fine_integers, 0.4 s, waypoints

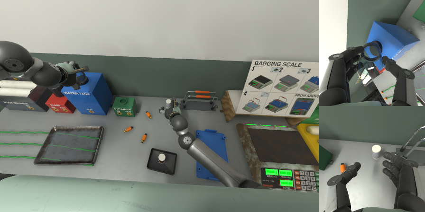R 581 -31 872, 79 17 -59, 20 -98 -1, 53, tips 0 -37 145, 23 35 147, 0 34 147, -23 35 146. L 579 434 1109, 71 28 -64, -59 -27 -76, 51, tips 0 33 145, 23 -27 146, 0 -36 146, -23 -28 146. Base. Head 3 54. Camera 127 6 1514, 59 3 -81, 5 -100 0
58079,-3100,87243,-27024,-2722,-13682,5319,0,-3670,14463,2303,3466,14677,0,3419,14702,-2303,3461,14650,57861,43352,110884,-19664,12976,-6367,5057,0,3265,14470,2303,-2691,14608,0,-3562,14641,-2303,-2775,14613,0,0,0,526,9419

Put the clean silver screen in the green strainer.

61970,-3416,86042,-27360,-1649,-14036,5396,0,-3715,14467,2303,3431,14682,0,3516,14706,-2303,3459,14654,57837,43370,110876,-19664,12972,-6370,3583,0,760,13671,2303,-1790,14409,0,-1372,14072,-2303,-1517,14293,-3,8,-1,535,9417
